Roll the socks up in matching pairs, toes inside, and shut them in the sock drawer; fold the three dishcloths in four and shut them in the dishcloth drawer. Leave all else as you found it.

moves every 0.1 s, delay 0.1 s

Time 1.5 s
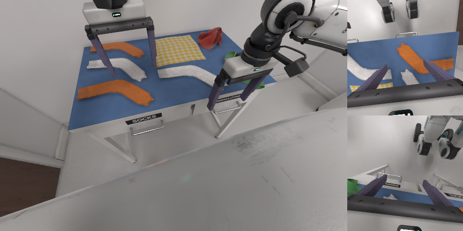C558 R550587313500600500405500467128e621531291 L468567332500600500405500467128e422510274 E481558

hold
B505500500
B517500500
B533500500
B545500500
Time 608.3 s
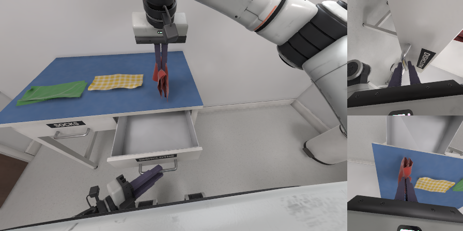C551 R490560348491592537401497485004e565521305 L489624275570534563493416554020e380578197 E493552

R508501484499501498500 L497498498500501500500
R509500484 L495497496500502499500
R509500483500501499500 L492496492500503497500
R509500483 L490494489501504497500
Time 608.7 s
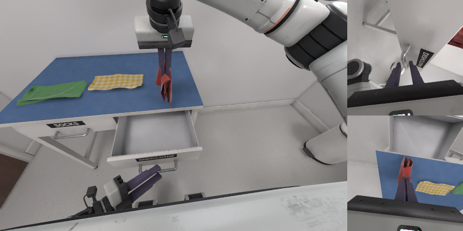C551 R494561340493593537401498486004e569521305 L488623274572533561493416554030e379576196 E493552

R509500483500500499500e511491497 L488494489500504497500
R509501483e512485495 L485494490500504498500
R509500483500501499500e510490496 L482495490500502499500e507486469
R510500484 L480494491499501499500e507485471
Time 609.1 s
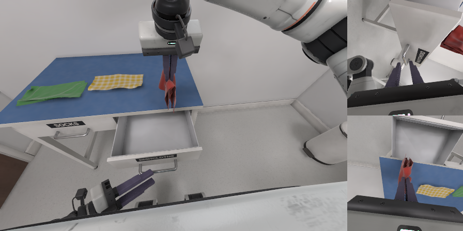C551 R498561333494592538401499486004e574518304 L481620269577531556493416554030e380570184 E493552

R509501486 L476494492498500499500e506482474
R509501488e509493497 L473495493e506481476
R507501489e509488495 L474495493499500500500e506482480
R507501490e508491496 L476494495500500499500e513490476
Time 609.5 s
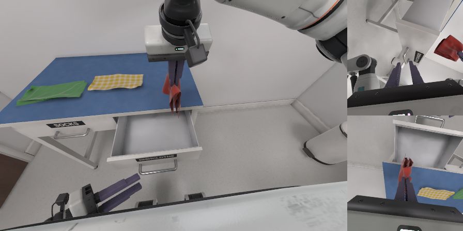C551 R502561327495592538401500487004e578516303 L471618264577532555493418557030e383562172 E493552

R507501491 L476494496500500499500e534506464
R509502490 L473495494499500500500e545514461
R511503488 L470496493498500500500e538512472
R511505488499500499500 L471494494497501499500e524508484
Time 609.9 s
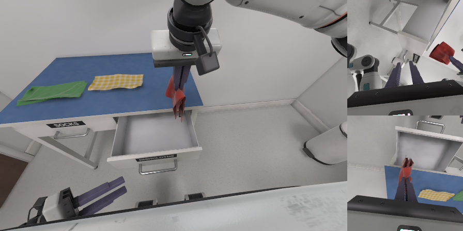C551 R505562323495593538401500487004e582514301 L460615262578532554493418557030e395562158 E493552

R511505489 L474492496497501499500e513505493
R510505489 L476491501497500500500e506504497
R510506489 L477490506497498501500e504507501
R510507490 L476490511495498501500e501512505
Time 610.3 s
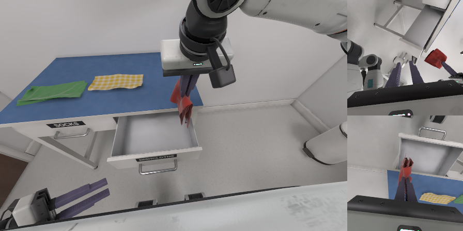C551 R510564318495593537401500487004e587515300 L448612260578534552494422562030e402564154 E493552

R509506492 L476490516494498501500e496515511
R508506493 L475490521493497502500e491517517
R507507494 L475489524492497502500e486518522
R505507496 L476488527491497502500e482517527
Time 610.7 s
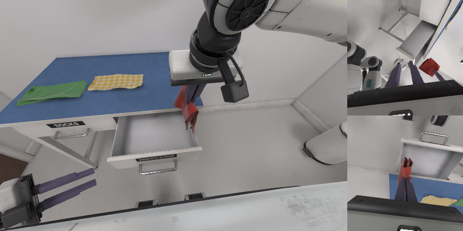C551 R514567313495593537401500487004e591517299 L436607268575542551493429570030e401570158 E493552

R503508497 L477488529491496503500e478512531
R502509498 L479488529491496503500e471499531
R501509499 L481488529490496503500e466487532
R501510500 L485488528490496503500
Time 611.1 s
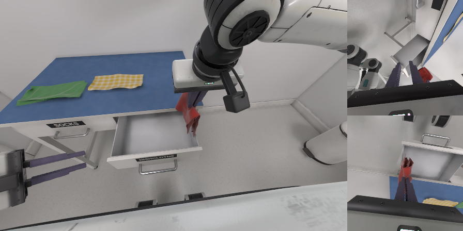C551 R516571312496593537401500487004e592519299 L426602280570553548492439579030e390574172 E493552

R501511500 L488487527491496503500
R501513499 L490487526491496503500
R500514499 L491486526490496503500
R500514500 L492484528489495503500
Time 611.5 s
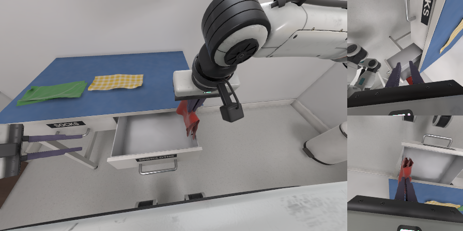C551 R516577312496593537401500487004e593521299 L420596292565563543490452587030e376564187 E493552

R501514500 L492483529488495503500
R501515500 L492483529487495503500
R500515500 L491483529487495504500
R500514499 L491483529487495504500e501434546
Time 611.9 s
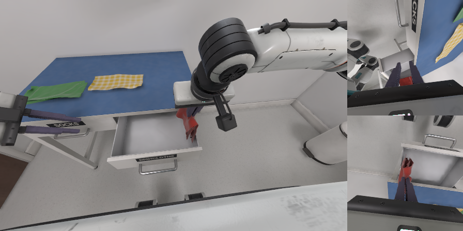C551 R516583312496593537401500487004e593525299 L417589305559573533485470594030e366541206 E493552

R501513499 L493483529487495504500
R501513500 L494483528488495504500
R501512500 L494484525490496504503
R500510500 L495486522491496503500
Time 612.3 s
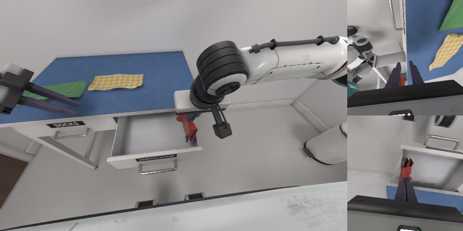C551 R516588312496593537401500487004e593528300 L414582316553582523480486597030e369515227 E493552

R500509499 L496488520491497502500
R500507500 L497491516493498502500
R500505500 L497494511495498502500
R500503500 L498496506
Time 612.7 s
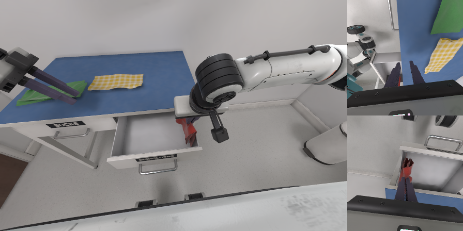C551 R516593312496593537401500487004e593531300 L412576325549586513475499597033e376506241 E493552

hold
hold
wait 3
R500499501
hold
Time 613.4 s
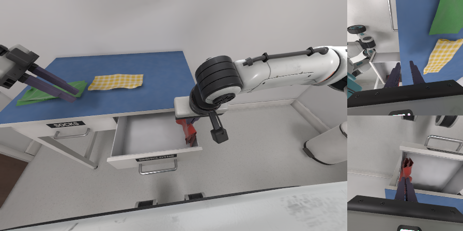C551 R516593312496593537401500487004e594531300 L411576326548587513474500597033e378505244 E493552

hold
hold
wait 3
R499502500501500497500
R497503500502500494500
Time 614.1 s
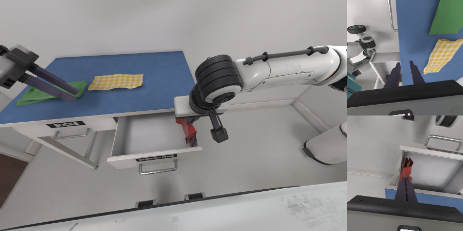C551 R516593312496593537401501487004e594531300 L411576326548587513474500597033e378505244 E493552

R496504500502500493500
R496506499502500492500e475495508
R495506499502500491500
R494506499502500491500
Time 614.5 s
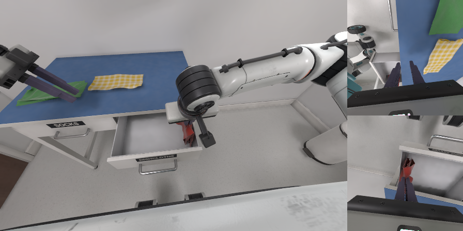C551 R515596312507591540402513487004e584530303 L411576326548587513474500597033e378505244 E493552

R495506499502500492500e474495505
R495506499502500493500e475491503
R495506499502500493500e475491502
R494507499501499494500e476494501
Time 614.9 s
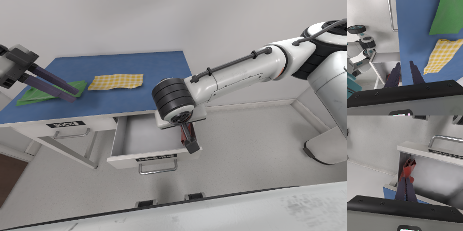C551 R512598311518589543404525488004e572527306 L411575326548587513474500597033e378505244 E493552

R494508499501499495500e480496501 L500500500
R493508499501500496500e479495500
R491509499e481493499
R490510499500500498500e482497499
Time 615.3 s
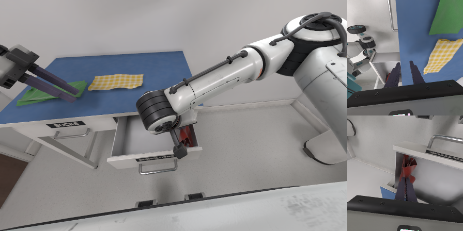C551 R509602311525586544406533488004e562525306 L411576326548587513474500597033e378505244 E493552

R490509499
R491507499
R495504499
hold
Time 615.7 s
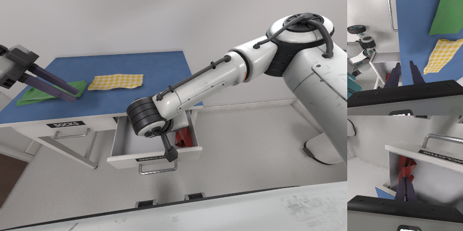C551 R505605311526586544407534488004e556525306 L411576326548587513474500597033e378505244 E493552

hold
R499500500
R494503500
R488506499
R484508499
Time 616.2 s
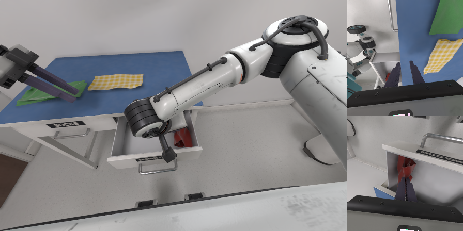C551 R503607310526586544407534488004e554526306 L411576326548587513474500597033e378505244 E493552

R484508499
R486508499
R487508500
R488508499
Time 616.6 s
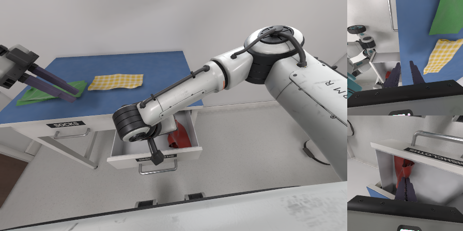C551 R497610310526586544407534488004e547529305 L411576326548587513474500597033e378505244 E493552

R489507499500500501500
R491506500
R494505500500499501500
R497503500500499501500
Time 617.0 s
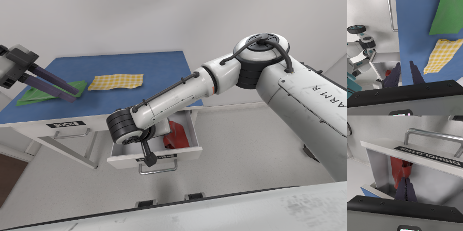C551 R492613310525586544406533488004e543532304 L411576326548587513474500597033e378505244 E493552

hold
hold
hold
R495504500
R490510500500501501500
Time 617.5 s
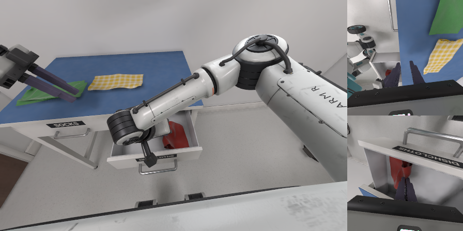C551 R492614310524586544406532487004e543532304 L411576326548587513474500597033e378505244 E493552

R488513501
R489512501500500501500
R491510501
R494509501
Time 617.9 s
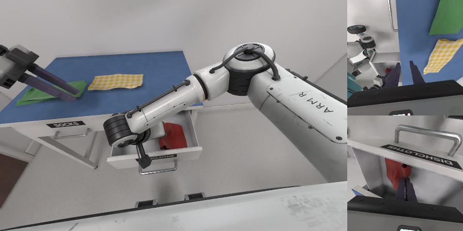C551 R487619310524587544406532488004e539536303 L411576326548587513474500597033e378505244 E493552

R495508500
R496507501
R497505501
R498504500
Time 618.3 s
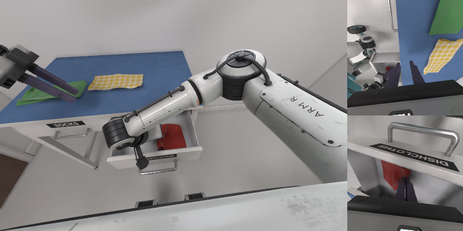C551 R485622310523587544406531488004e536538302 L411576326548587513474500597033e378505244 E493552

R499502500
Re500497500
hold
hold
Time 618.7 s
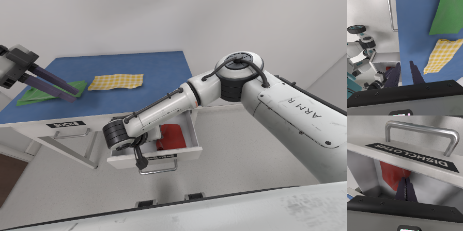C551 R484624311523587544406531488004e536539302 L411576326548587513474500597033e378505244 E493552

R500500500500500500510
R500500500500500500504
R499499500500500500507
hold
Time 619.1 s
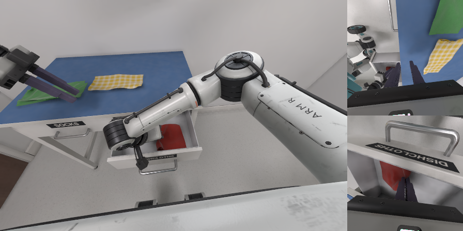C551 R484624311523587544406531488010e536539302 L411576326548587513474500597033e378505244 E493552

hold
R500499500500500500510
hold
hold
